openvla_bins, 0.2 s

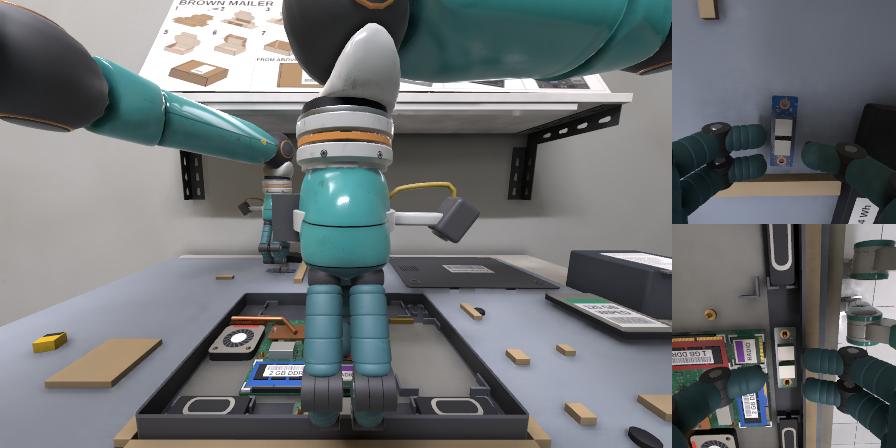R 5 111 165, 0 99 14, 1 14 -99, 24, tips 0 -21 130, 12 20 131, -12 20 131. L -122 82 493, 0 99 14, 7 -14 99, 22, tips 0 20 130, 12 -19 131, -12 -19 131. Base. Head 0 8. Camera 979, 0 -99 -14

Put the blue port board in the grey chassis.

154 126 138 128 128 128 128 128 117 136 128 139 138 128 140 138 128 137 129 128 128 128 41 128 126 128 128 130 128 128 129 128 128 128 128 128 128
